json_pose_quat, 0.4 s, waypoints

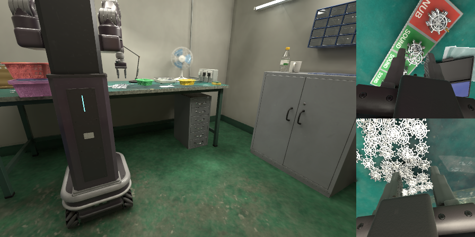R 458 -290 837, -1 0 -100, -24 -97 0, 50. L 509 32 809, -1 1 -100, 92 39 0, 35. Base. Camera -1108 -65 963, 84 -43 -32, -45 -89 2
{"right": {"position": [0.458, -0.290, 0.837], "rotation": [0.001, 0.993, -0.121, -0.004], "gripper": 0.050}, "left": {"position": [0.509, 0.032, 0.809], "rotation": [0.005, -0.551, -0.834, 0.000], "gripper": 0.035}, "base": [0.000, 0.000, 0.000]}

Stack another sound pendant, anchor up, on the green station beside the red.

{"left": {"position": [0.508, 0.034, 0.801], "rotation": [0.004, -0.551, -0.834, -0.001], "gripper": 0.029}}
